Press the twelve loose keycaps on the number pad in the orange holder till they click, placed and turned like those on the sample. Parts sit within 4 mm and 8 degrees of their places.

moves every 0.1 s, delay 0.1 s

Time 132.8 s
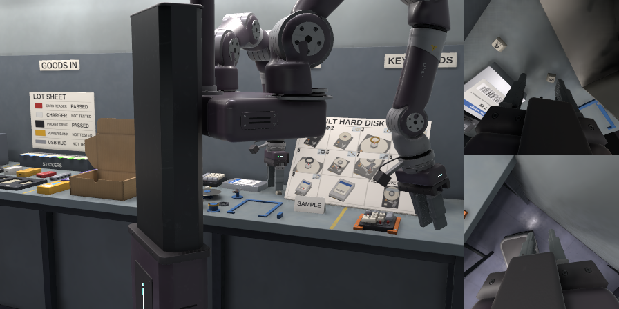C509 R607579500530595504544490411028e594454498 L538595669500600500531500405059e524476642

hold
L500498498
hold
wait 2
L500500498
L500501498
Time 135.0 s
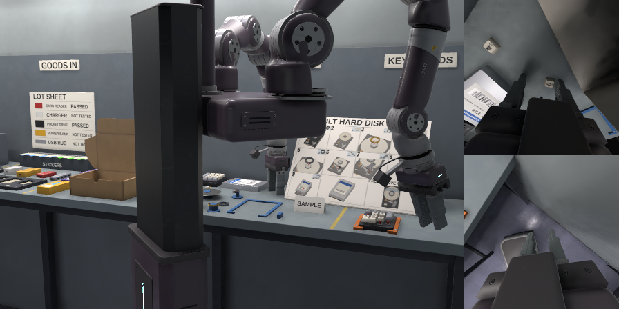C509 R607579500530595504544490411028e594454498 L539598669500600500532500405059e525479642

hold
L499499499500500500460
L499499499500500500460
L500499499500500500460
L500499499500500500487
hold
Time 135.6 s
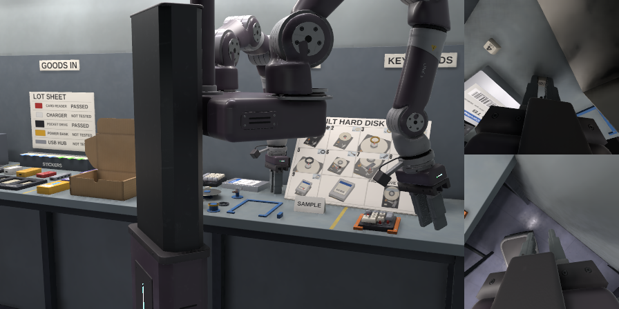C509 R607579500530595504544490411028e594454498 L539598669500600500532500405017e525479642

hold
L499499499500500500495
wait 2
L499495499
L499490500
L500485500
L500480499
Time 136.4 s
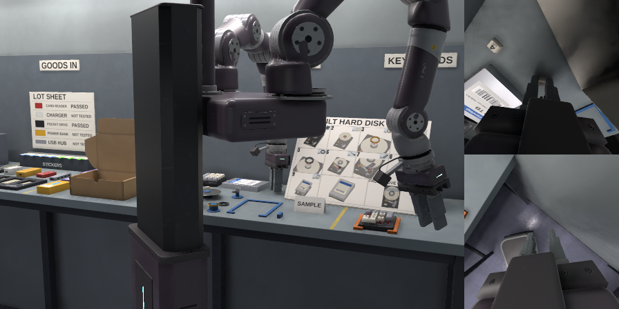C509 R607579500530595504544490411028e594454498 L539596669500600500532500405017e525477642

L500472497502500499500
L500467493505500497500
L501470485509500495500
L501475478513500493500e498470479
L501479474515500491500
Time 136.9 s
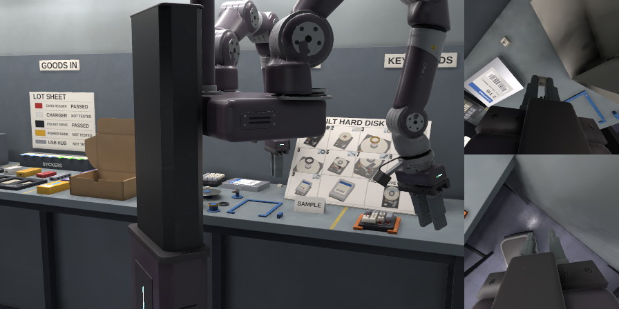C509 R607579500530595504544490411028e594454498 L539582664505599510532508406017e524462638

L503481462512501491500
L506483447508501491500
L510489436502501493500
L513494432497501495500
L517497431495504497500
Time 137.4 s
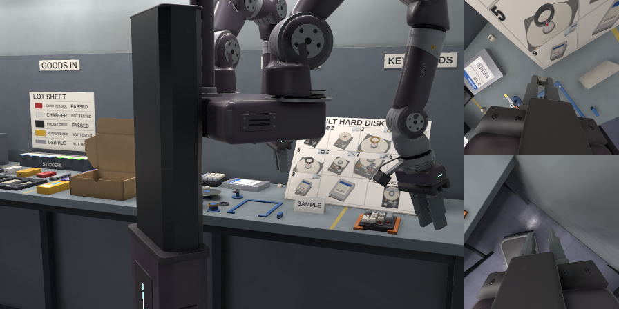C509 R607579500530595504544490411028e594454499 L543574639520595525533518407017e527451623

L522499433494508498500
L528500436495513498500
L534501439496516497500
L539501443496518497500
L545501448497520498500
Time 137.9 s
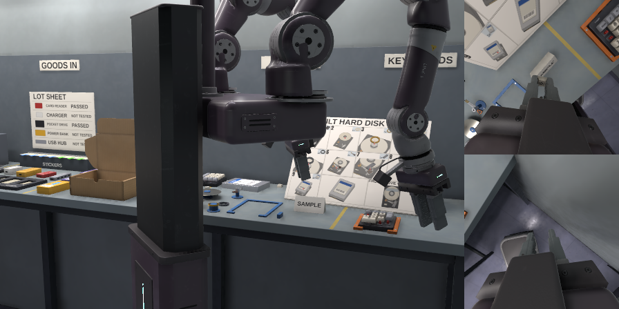C509 R607579500530595504544490411028e594454499 L557573605527595514515510402017e543450601

L550501453499521498500
L554501457500521498500
L555505461500520500500
L556510464500518504500
L552519469499514513500
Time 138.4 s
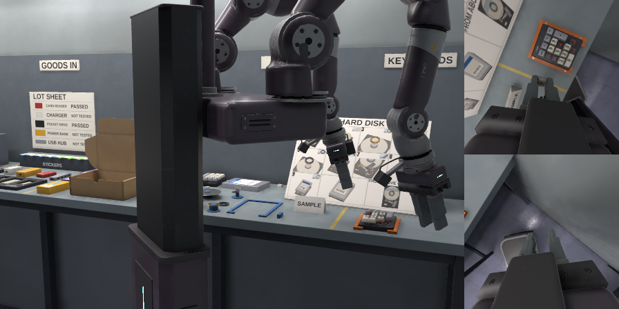C509 R607579500530595504544490411028e594454499 L585575582531595503480510403017e553452580

L546527474499510523500
L532529482500507523500
L516527490500505515500
L505519497499503506500
hold
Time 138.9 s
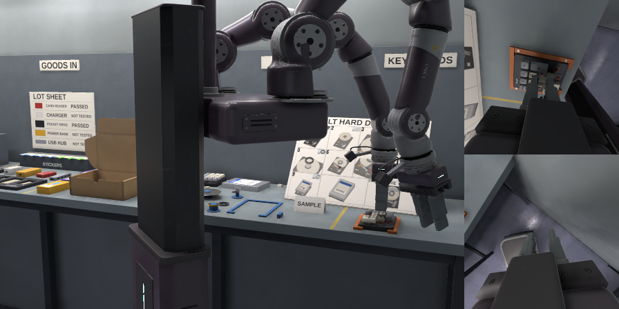C509 R608579500530595504544490411028e594454498 L603589572500600500464500407017e565471573

hold
hold
hold
hold
hold
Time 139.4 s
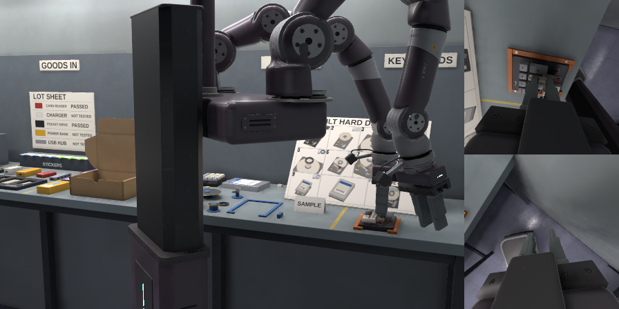C509 R607579500530595504544490411028e594454498 L603589572500600500463500407017e566474573

L498500501
hold
hold
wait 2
L499502501
L498504501
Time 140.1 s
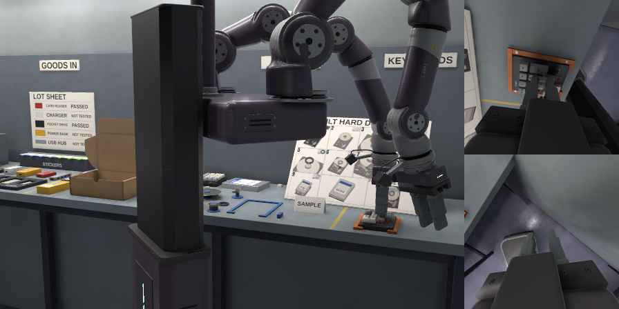C509 R607579500530595504544490411028e594454498 L603590572500600500463500407017e566474573

L498505500
L499504500
L499504500
L499504500
L499499500
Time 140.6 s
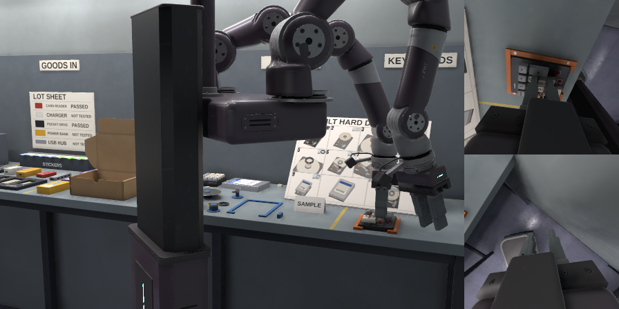C509 R607579500530595504544490411028e594454498 L603592573500600500463500407017e566476573

hold
hold
hold
hold
hold
L499500500500500500510
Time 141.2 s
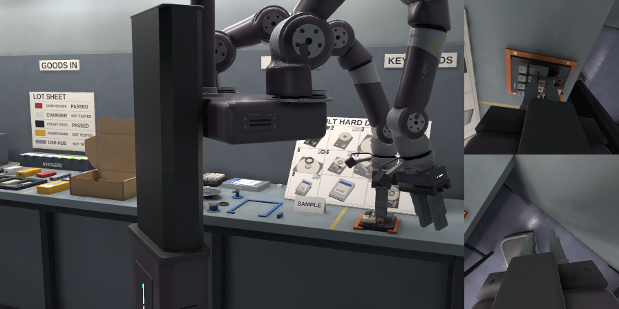C509 R607579500530595504544490411028e594454498 L603592572500600500463500407017e566476573

L499500500500500500504
hold
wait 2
L499499501
L499497501
L499495500
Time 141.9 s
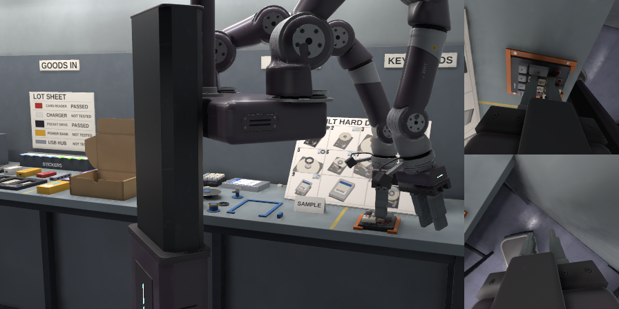C509 R607579500530595504544490411028e594454498 L603592572500600500463500407021e566476573

L499492500
L499493500
hold
hold
L499499501500501500479
hold
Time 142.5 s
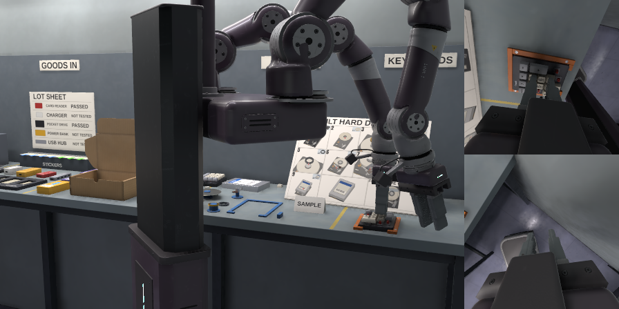C509 R607579500530595504544490411028e594454498 L603589572500600500463500407021e566474573

L499499501500500500500
L498499500
hold
L498501500
L498504501
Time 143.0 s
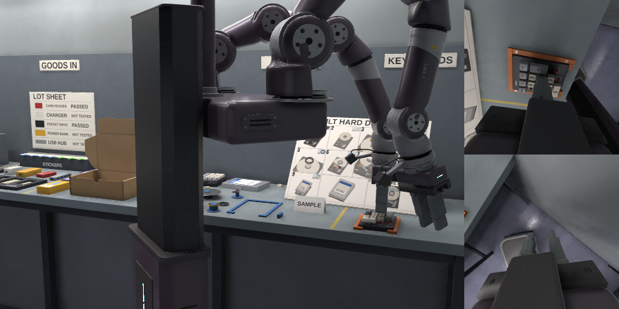C509 R607579500530595504544490411028e594454498 L603589572500600500463500407000e566474573

L497508501
L497511501
L498511501
L498512501
L498513501
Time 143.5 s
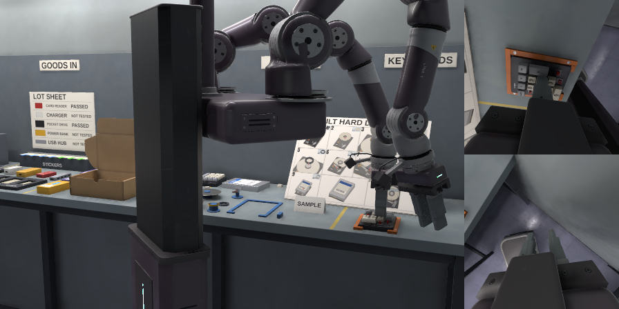C509 R607579500530595504544490411028e594454498 L602592573500600500463500407000e566476573

L498515501
hold
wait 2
L498505501
L498492501500499499500
L497470502500492492500
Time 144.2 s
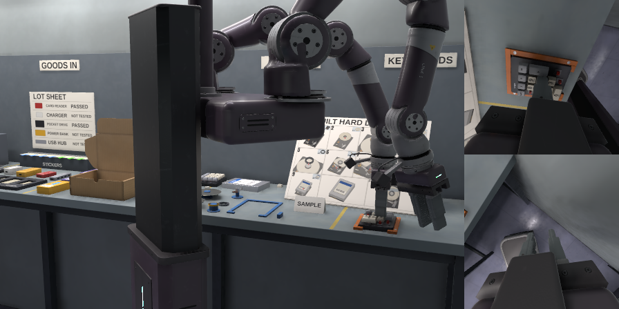C509 R607579500530595504544490411028e594454498 L602592573500600500463500407000e566477573

L493450504499485483540
L482445510498487477540
L472450518499489476540
L461466528499484485522
L453482535496475495500
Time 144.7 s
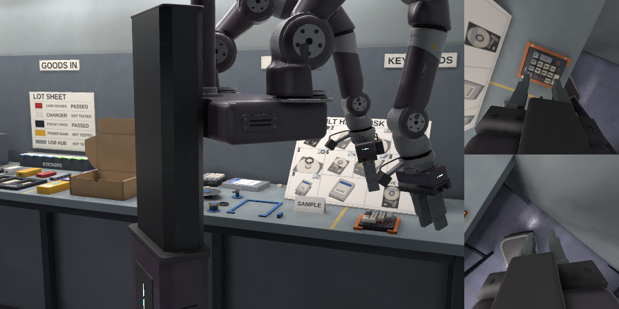C509 R607579500530595505544490411028e594454498 L596571577530595501482507402046e555451576

L451493538493467500500
L452498539492462501500
L453500539492460501500
L453499540493460500500
L456499542494458499500
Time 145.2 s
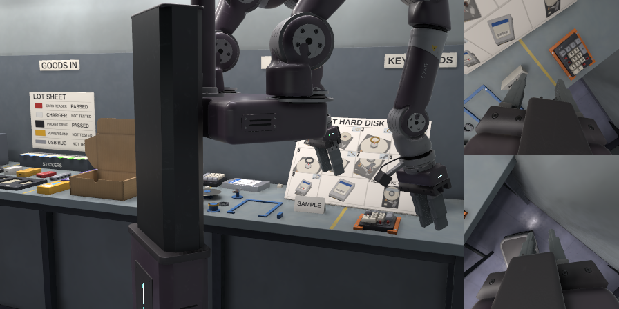C509 R608579500530595504544490411028e594454498 L571566596531595508540494409059e544443589

L458500545494455498500
L462500547494454497500
L465500548494454497500
L468500551495456497500
L471500552496458496500
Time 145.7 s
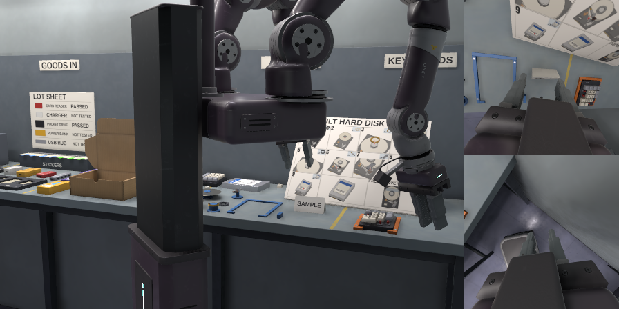C509 R607579500530595504544490411028e594454498 L551566619525595518592482466059e533443607

L475500554496458495500
L478499556497456494500
L481499557497456493500
L483499559497457492500
L485500561498464493500
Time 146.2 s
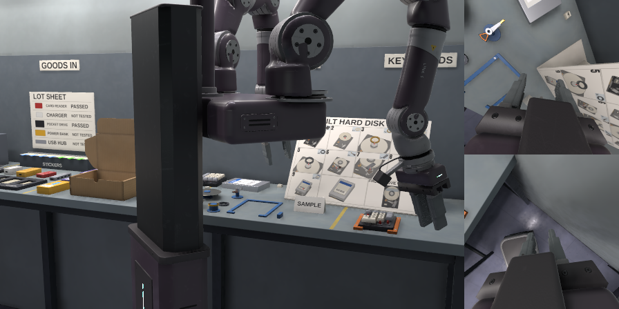C509 R607579500530595504544490411028e594454498 L538566648518595527586472542059e521444622

L487500560500472494500
L491500544500484497500
L495499526500493499500
L497499516500498501500
L497500513
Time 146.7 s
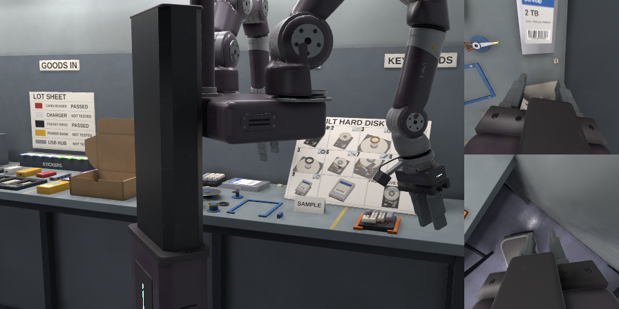C509 R607579500530595504544490411028e594454498 L533567673514594531559467574059e515448632

L497500513499500501500
L497500514499499501500
L497501514
L497500516499499500500
L497500515
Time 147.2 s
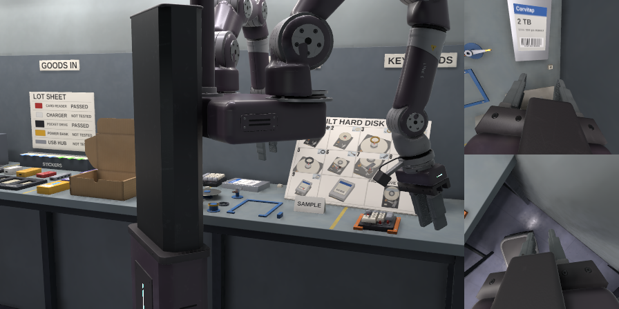C509 R607579500530595504544490411028e594454498 L532567679512595530559469575059e514451635

L494503514498498502500
L495508510494496502500
L499512506491495501500
L501513505491494501500
L500512506492494502500
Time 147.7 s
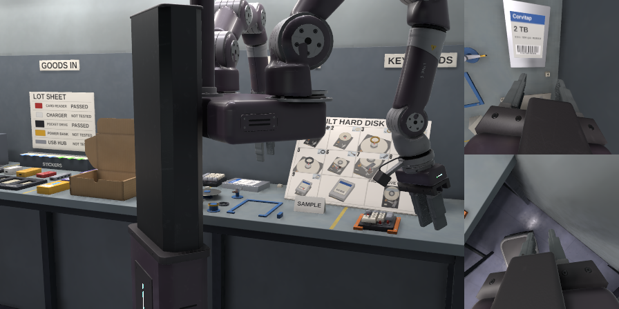C509 R607579500530595504544490411028e594454498 L530570686508597523556476579059e514456640

L498512507492494502500
L498512507491494502500
L498516505491493502500
L499522503492492502500
L507524499495493502500
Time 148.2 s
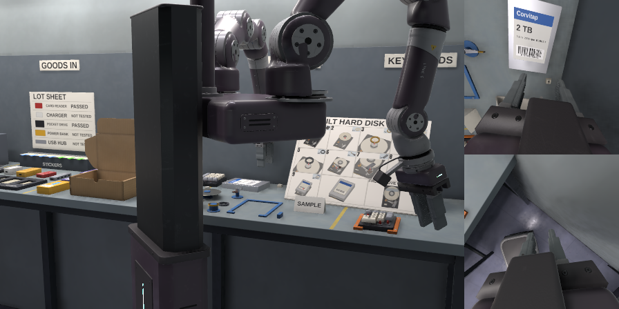C509 R607579500530595504544490411028e594454498 L530579691503600505546494589059e515468646

L518521495
L524518494
Re499500500 L524517495501499500500e518517501
L520516497
L515514498500500500500
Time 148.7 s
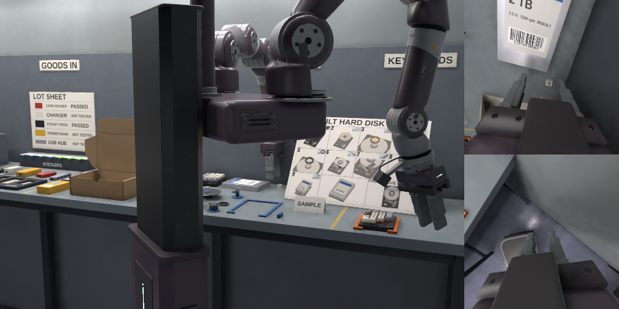C509 R607579500530595504544490411028e594454498 L539590690500600501540499592059e521482647

L509508500
hold
hold
L499499499500500500500
hold
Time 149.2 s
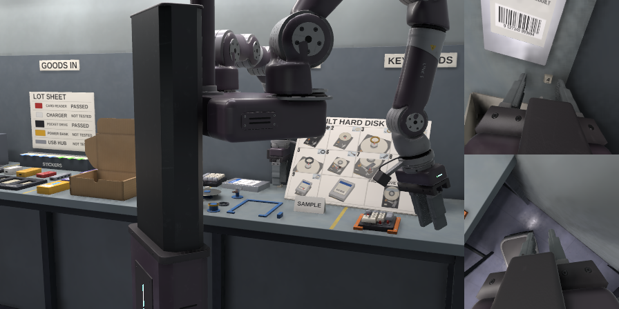C509 R607579500530595504544490411028e594454498 L544595690500600500540500592059e524487646

hold
L498500499
L497501500
L496502500500499500500
L497502500
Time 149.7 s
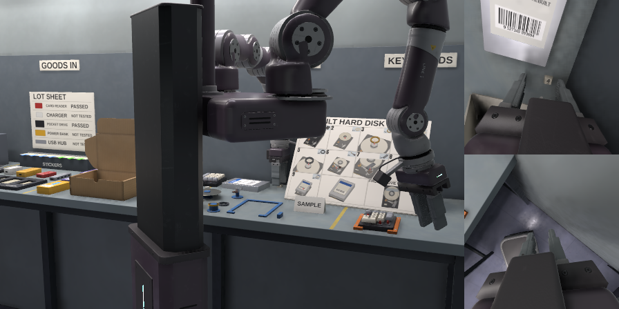C509 R607579500530595504544490411028e594454498 L543595690500600500540500592059e523488646

L498502500
L499503499
L499504499
L500504499
L500504499
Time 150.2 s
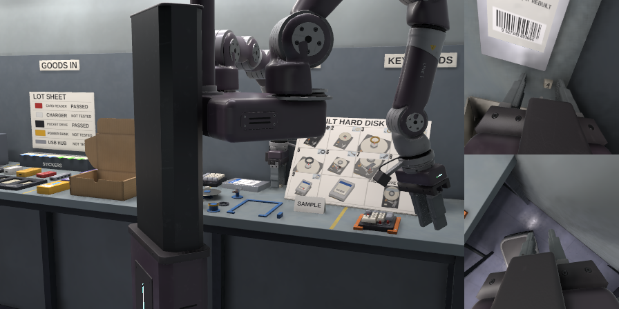C509 R607579500530595504544490411028e594454498 L542597690500600500539500592059e523490646

L500503499
L499499499
hold
hold
hold
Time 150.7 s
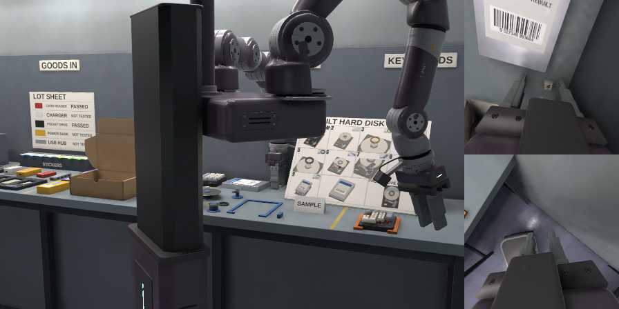C509 R607579500530595504544490411028e594454498 L542598690500600500539500592059e523492646

hold
hold
L500499499500500500460
L500499499500500500460
L499499499500500500466
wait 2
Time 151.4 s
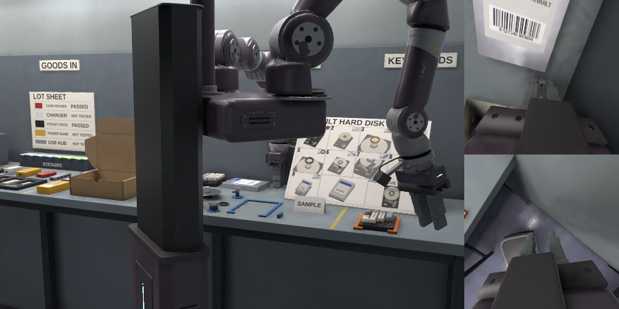C509 R607579500530595504544490411028e594454498 L542598690500600500539500592017e523492646

hold
L500499499500500500495
hold
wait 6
L502493495
L504487490
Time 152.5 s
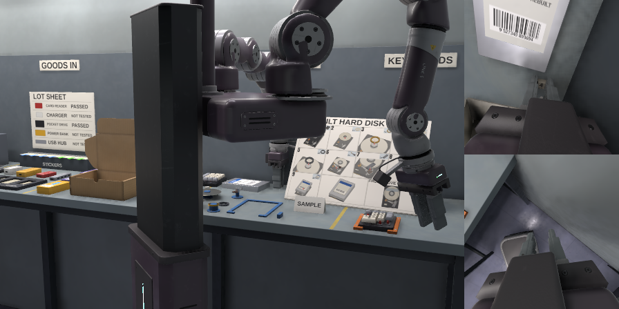C509 R607579500530595504544490411028e594454498 L542598690500600500539500592017e523492646

L504479486499500500500
L501474485498500501500e500479491
L497471495500499502500
L492474505503499504500
L486484513504499507500
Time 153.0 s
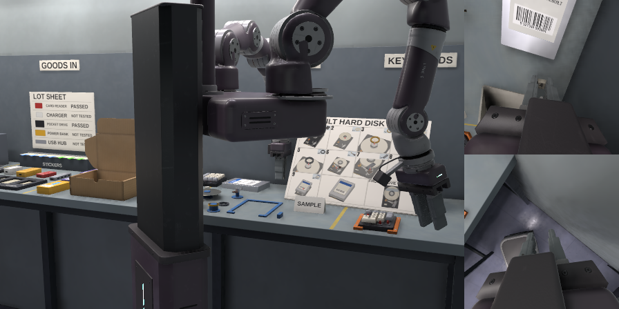C509 R607579500530595504544490411028e594454498 L544588686499600500538501592017e524480643

L482494516505500509500
L480503509504500507500
L479508499502500505500
L473507497502500503500
L467503501503500503500
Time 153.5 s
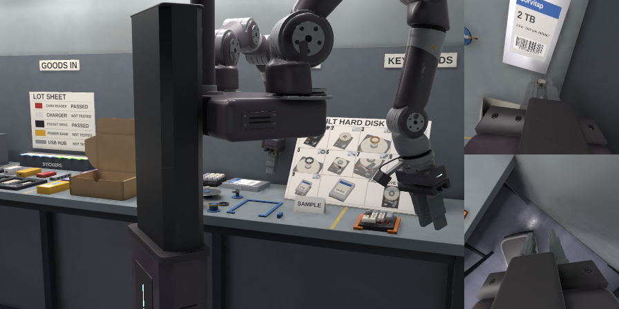C509 R607579500530595504544490411028e594454498 L535586690487599506538500593017e522479644

L467497506504500503500
L470493507504500504500
L483484499503504503500
L496479484502510500500
L505481464502519497500
